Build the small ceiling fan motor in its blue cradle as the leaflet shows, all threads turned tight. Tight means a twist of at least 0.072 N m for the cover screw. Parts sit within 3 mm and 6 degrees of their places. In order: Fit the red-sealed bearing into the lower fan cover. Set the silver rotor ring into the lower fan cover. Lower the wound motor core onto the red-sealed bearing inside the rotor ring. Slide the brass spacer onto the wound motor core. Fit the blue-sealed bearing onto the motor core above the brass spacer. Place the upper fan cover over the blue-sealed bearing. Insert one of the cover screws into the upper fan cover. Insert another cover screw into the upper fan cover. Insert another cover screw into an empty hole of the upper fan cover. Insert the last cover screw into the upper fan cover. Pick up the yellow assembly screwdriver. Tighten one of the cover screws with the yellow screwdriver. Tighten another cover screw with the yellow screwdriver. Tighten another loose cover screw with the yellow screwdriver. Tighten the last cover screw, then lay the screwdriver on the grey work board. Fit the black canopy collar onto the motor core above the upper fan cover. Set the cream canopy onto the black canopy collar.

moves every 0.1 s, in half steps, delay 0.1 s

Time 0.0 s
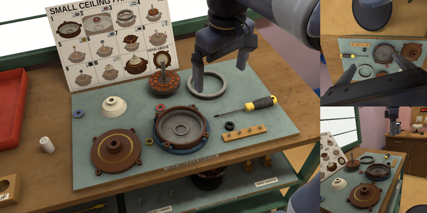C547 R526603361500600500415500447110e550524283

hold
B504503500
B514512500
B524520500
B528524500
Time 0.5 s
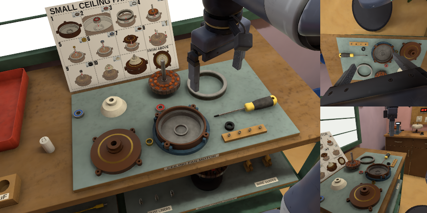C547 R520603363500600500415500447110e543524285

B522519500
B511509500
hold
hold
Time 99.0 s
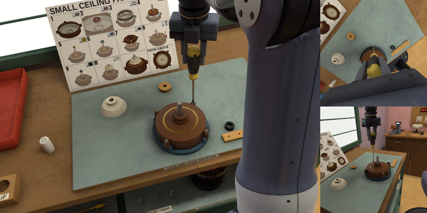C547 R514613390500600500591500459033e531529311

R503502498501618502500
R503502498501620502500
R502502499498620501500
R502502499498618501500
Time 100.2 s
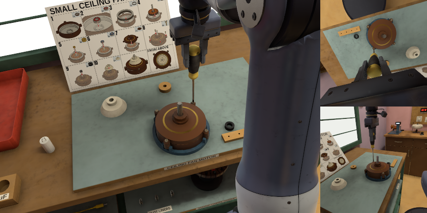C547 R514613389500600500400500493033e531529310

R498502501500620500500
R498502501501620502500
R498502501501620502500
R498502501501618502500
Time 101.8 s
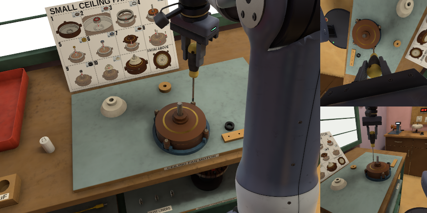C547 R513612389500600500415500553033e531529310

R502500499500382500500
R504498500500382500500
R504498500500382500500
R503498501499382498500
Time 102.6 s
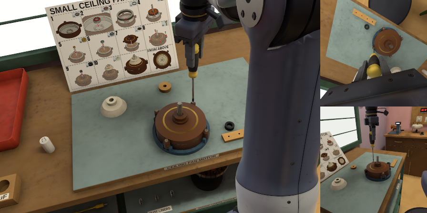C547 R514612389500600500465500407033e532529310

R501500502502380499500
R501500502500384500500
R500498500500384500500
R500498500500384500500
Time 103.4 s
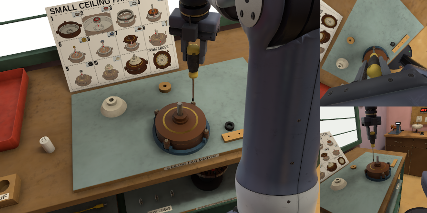C547 R514612390500600500598500483033e531529311

R500506500500476500500
R500508500
R502506499
hold
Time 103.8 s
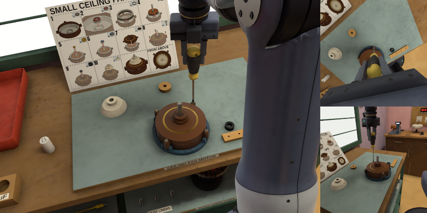C547 R514613390500600500600500493033e531529311

hold
R500502500500500500500
hold
R500502500500508500500
R502502499500548500500
R502502499500592500500
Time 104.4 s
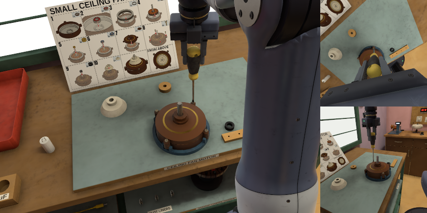C547 R514613390500600500599500486033e531529311

R503502498501614502500
R503502498501618502500
R503502498501618502500
R502502499498618501500
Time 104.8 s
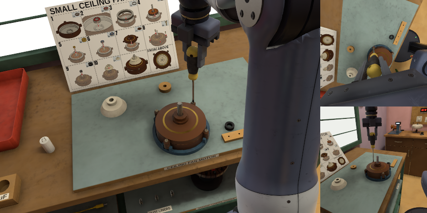C547 R514613390500600500556500417033e531529311

R502502499498620501500
R501502497500618500500
R500502496501620502500
R501502497501620502500
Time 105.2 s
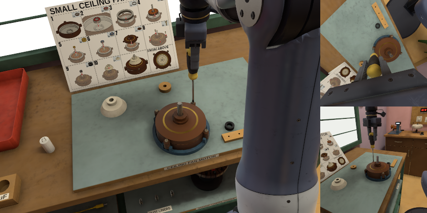C547 R514613389500600500472500404033e531529310

R499502498501620502500
R499502498500620500500
R499502498500618500500
R499502498501620502500
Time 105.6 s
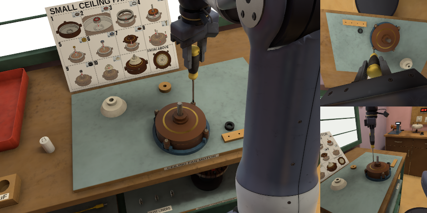C547 R514613389500600500408500461033e531529310

R499502498501620502500
R498502501500620500500
R498502501500620500500
R498502501501620502500
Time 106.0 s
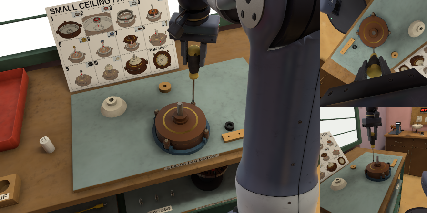C547 R513613389500600500412500548033e531529310

R498502501501618502500
R499502503500620500500
R499502503500618500500
R501500502501610502500
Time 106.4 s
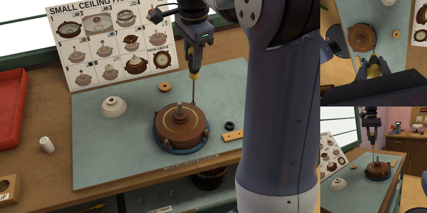C547 R513613389500600500481500598033e531529311

R500494500501572502500
R500486500500518500500
R501488497500454500500
R502494496500406500500
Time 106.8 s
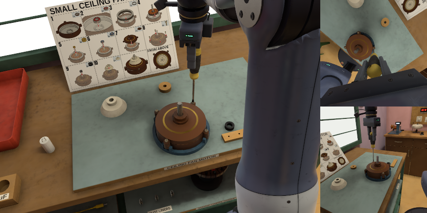C547 R513612390500600500516500599033e531529310

R502498496500388500500
R501500497500384500500
R503500498501382497500
R503498498501382497500
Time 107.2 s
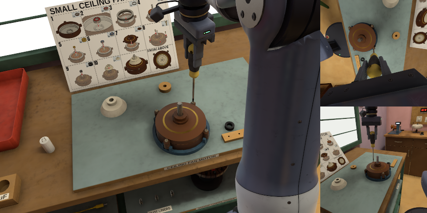C547 R513612389500600500438500578033e531529310

R503498498500382500500
R503500498500382500500
R503500501500382500500
R503498501499382498500
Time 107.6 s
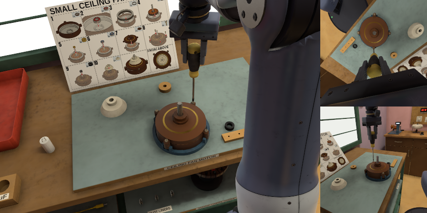C547 R514612389500600500401500512033e532529309

R503498501499382498500
R503498501500382500500
R503500501500382500500
R503500501502382499500
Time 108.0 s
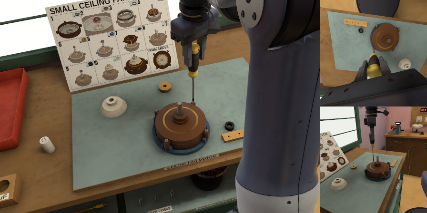C547 R514612389500600500436500423033e532529310

R501500502502382499500
R501498502500382500500
R499498503499382498500
R499498503500382500500
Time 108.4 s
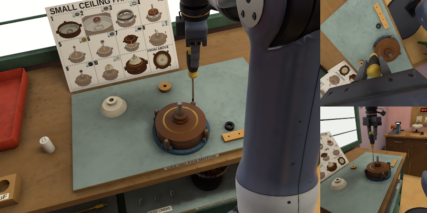C547 R514612390500600500508500400033e532529310

R498500501500384500500
R500500500502382499500
R499498498502382499500
R499498498500390500500
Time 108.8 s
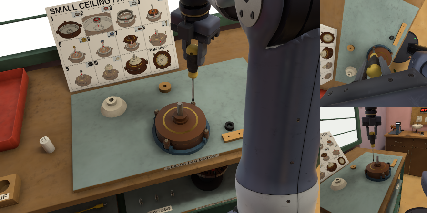C547 R514612390500600500582500443033e531529311

R500504500500432500500
R500508500500476500500
R500506500500496500500
R500504500
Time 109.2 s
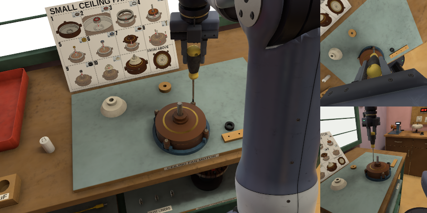C547 R514613390500600500600500493033e531529311

hold
hold
R502502499500548500500
R503502498501596502500
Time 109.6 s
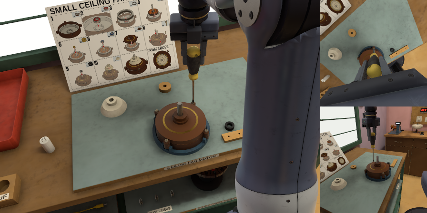C547 R514613390500600500599500489033e531529311

R503502498501614502500
R503502498500616500500
R502502499500614500500
R503502498500614500500
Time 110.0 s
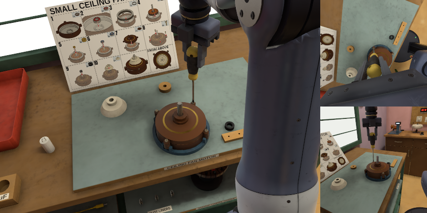C547 R514613390500600500558500418033e531529311

R503500498501616502500
R502500496501618502500
R501500497500614500500
R499500498500616500500
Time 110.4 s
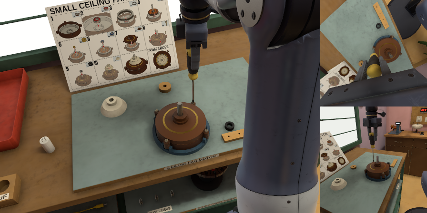C547 R514614389500600500475500403033e531529310

R499500498500616500500
R501500497501606502500
R501500497501568502500
hold
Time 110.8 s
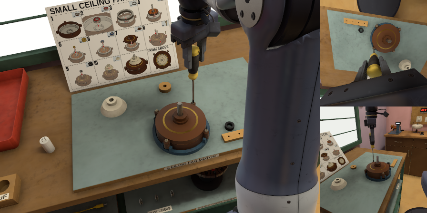C547 R514614389500600500413500451033e532529310

R500500500500504500500
hold
hold
R500500500500532500500
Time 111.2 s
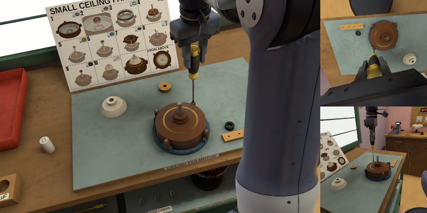C547 R514614389500600500411500455033e531529310

R499500498500566500500
R499500498500578500500
R499500498500574500500
R500500500500548500500
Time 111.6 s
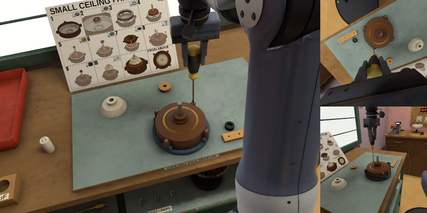C547 R514614389500600500400500505033e531529310

hold
R502500499
hold
R502500499500508500500
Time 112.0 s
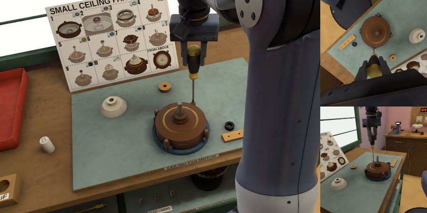C547 R514614389500600500401500512033e531529310

R500500500500534500500
R500500500500564500500
R500500500500578500500
R500500500500576500500
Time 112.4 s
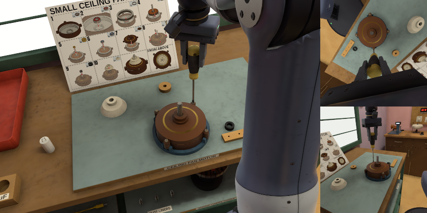C547 R513614389500600500413500549033e531529310

R500500500500548500500
hold
R502500499500506500500
hold
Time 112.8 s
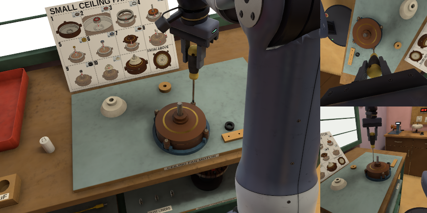C547 R513614389500600500424500565033e531529310

hold
R502500499500496500500
R499498498500490500500
R499484498500484500500
R496468498500472500500
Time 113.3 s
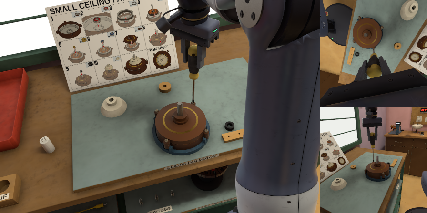C547 R513612389500600500420500560033e531529310

R488470496500442500500
R480480493500412500500
R477490493500396500500
R477496493500392500500
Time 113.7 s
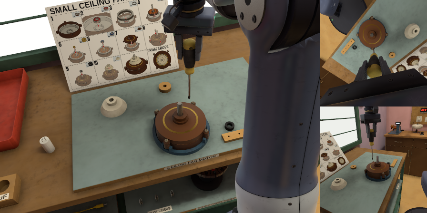C547 R510608388500600500401500516033e531528309

R477498493502390499500
R477498493502390499500
R477500493500392500500
R476500495499394498500
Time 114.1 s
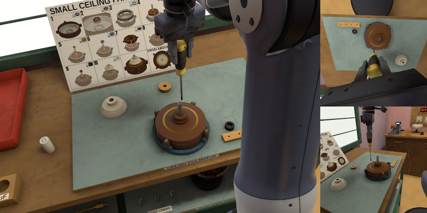C547 R504608386500600500428500431033e529528308

R476498495500392500500
R475498494500390500500
R475500494500392500500
R475500497500392500500
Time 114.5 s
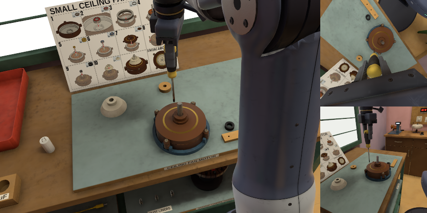C547 R499608385500600500501500400033e528529309

R474498495500392500500
R475498494502392499500
R475498494502394499500
R473498493500392500500
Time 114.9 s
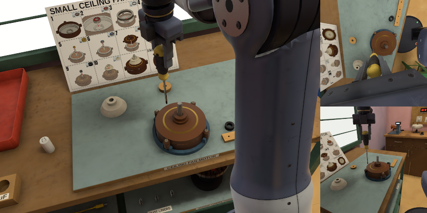C547 R493608385500600500573500432033e526529309

R473498493500392500500
R475500494500396500500
R478508494500410500500
R483514494500428500500
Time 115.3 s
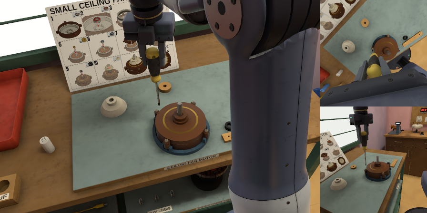C547 R487609383500600500600500501033e524530310

R492510498500460500500
R499502498
R502500499500498500500
hold
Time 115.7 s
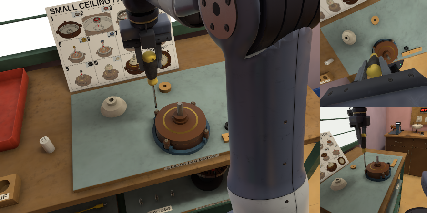C547 R486610383500600500598500519033e523530310

hold
R501502497
R501506497
R502508499
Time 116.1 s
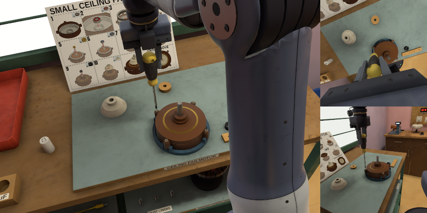C547 R486611383500600500598500519033e523530310

R502508499
R502508499
R502506499
R500504500
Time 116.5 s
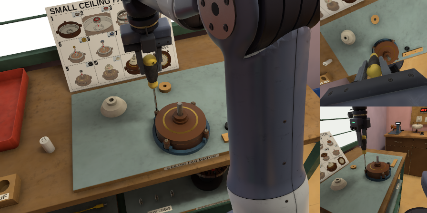C547 R486612383500600500598500519033e523530311

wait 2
R502504499501548502500
R504504500501598502500
R504504500499618503500
R503502501499618503500
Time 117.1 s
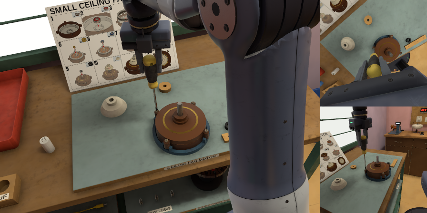C547 R486613383500600500596500473033e523530311

R502502499500618500500
R501502497501618502500
R502502496501620502500
R501502497499618503500
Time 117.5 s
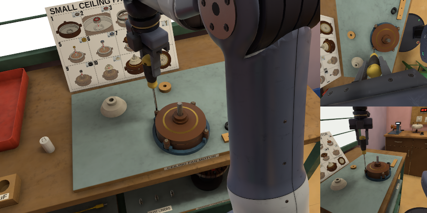C547 R486613383500600500540500408033e523530310

R501502497499618503500
R501502497501618502500
R501502497501618502500
R499502498501620502500
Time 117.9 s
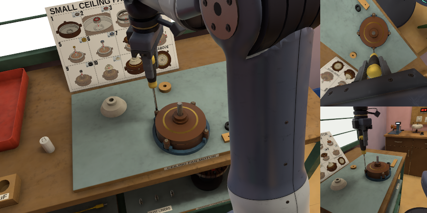C547 R486613382500600500454500411033e523530310

R499502498501620502500
R499502498501620502500
R499502498501618502500
R497502499501618502500
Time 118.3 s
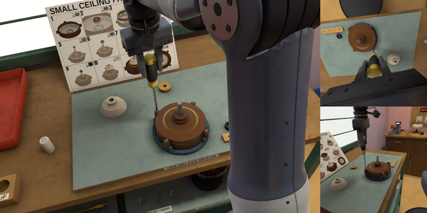C547 R486613382500600500405500469033e523530310

R498502501501620502500
R498502501501618502500
R498502501501620502500
R498502501501620502500
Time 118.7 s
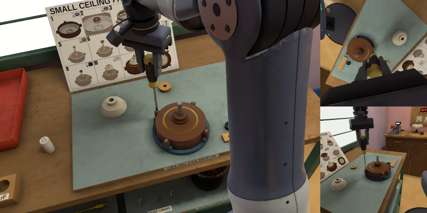C547 R486613382500600500422500563033e523530310

R501502502501620502500
R501500502501608502500
R501494502501570502500
R500488500500516500500
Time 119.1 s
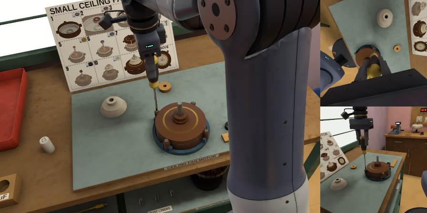C547 R485613382500600500493500600033e523530310

R502488499500454500500
R503494498500406500500
R503498498500388500500
R502498496500384500500
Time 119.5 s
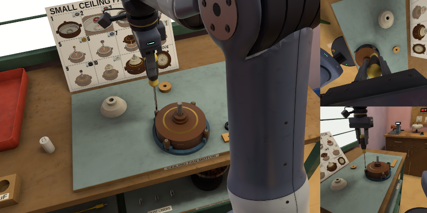C547 R486611382500600500452500588033e523530310

R502498496500384500500
R503500498500382500500
R504500500500382500500
R503500501499382498500
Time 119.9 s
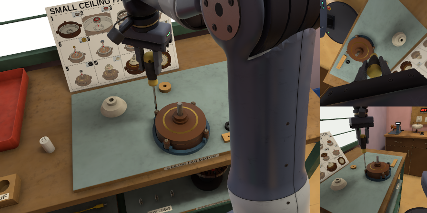C547 R486611382500600500402500519033e524529309

R503498501501384497500
R503498501502382499500
R503498501500384500500
R503500501500384500500
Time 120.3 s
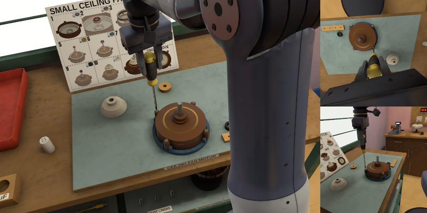C547 R486611382500600500423500436033e524530309

R503500501500382500500
R503498501500382500500
R501498502500382500500
R501500502502382499500
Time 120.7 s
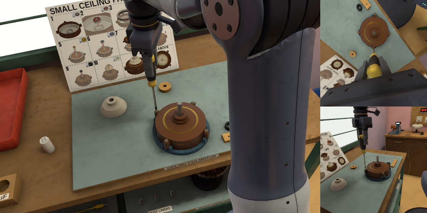C547 R486611382500600500501500400033e524530310

R501500502502382499500
R499498503500384500500
R498498501500380500500
R500498500502382499500
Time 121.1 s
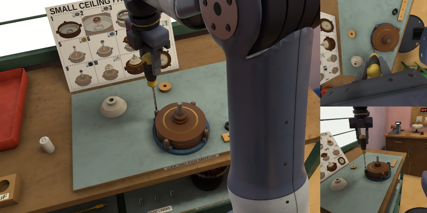C547 R486612383500600500578500437033e523530310

R499498498502382499500
R499500498500388500500
R500504500500432500500
R500506500
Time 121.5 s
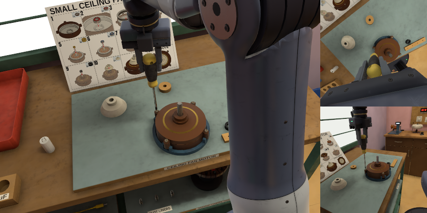C547 R486612383500600500599500515033e523530310

R502506499500496500500
R502504499
R500504500
R500502500
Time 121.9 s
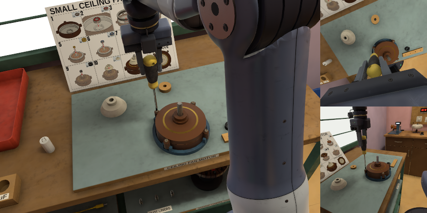C547 R486613383500600500598500519033e523530311

hold
hold
R502502499501550502500
R502502499501600502500
R504502500499618503500
